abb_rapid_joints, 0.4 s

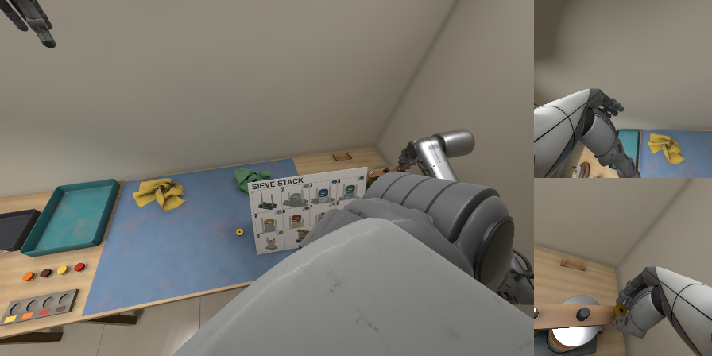R joints -37 34 52 105 36 -68 25, 120 -817 196, 0 0 -100, 46 -89 0, 20, tips 16 32 134, 25 69 135, 6 68 135, -11 63 131. L joints 106 29 -61 83 71 -97 73, 692 -61 670, 0 0 -100, -100 0 0, 104, tips 9 10 133, 25 -112 135, 6 -113 135, -11 -113 131. Torso joints 891. Base. Head -43 52. Camera 109 -56 783, 45 -43 -79, -69 -73 0
T_ROB_R: MoveAbsJ [-36.8,33.8,51.6,105.2,35.7,-67.9,24.7], vmax, fine, tool0;
T_ROB_R: g_MoveTo 20.3;
T_ROB_R: Set_thumb [15.5,32.2,134.3];
T_ROB_R: Set_index [24.5,69.0,135.3];
T_ROB_R: Set_middle [6.4,68.4,135.2];
T_ROB_R: Set_ring [-11.2,63.3,131.4];
T_ROB_L: MoveAbsJ [106.4,29.3,-61.2,83.2,71.0,-97.4,73.3], vmax, fine, tool0;
T_ROB_L: g_MoveTo 103.7;
T_ROB_L: Set_thumb [8.8,9.9,133.1];
T_ROB_L: Set_index [24.9,-112.4,134.9];
T_ROB_L: Set_middle [6.5,-112.6,135.3];
T_ROB_L: Set_ring [-11.3,-113.2,131.3];
Set_torso [891.4];
Set_base [0.0,0.0,0.0];
Set_head [-43.4,51.6];

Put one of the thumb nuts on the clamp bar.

T_ROB_R: MoveAbsJ [-34.2,32.1,51.1,105.0,29.3,-69.9,30.7], vmax, fine, tool0;
T_ROB_R: g_MoveTo 5.1;
T_ROB_R: Set_thumb [12.5,42.3,131.3];
T_ROB_R: Set_index [24.5,63.0,133.3];
T_ROB_R: Set_middle [6.4,63.3,133.2];
T_ROB_R: Set_ring [-11.2,63.7,131.5];
T_ROB_L: MoveAbsJ [106.4,29.3,-61.2,83.3,71.0,-97.4,73.3], vmax, fine, tool0;
Set_base [0.1,0.1,0.0];
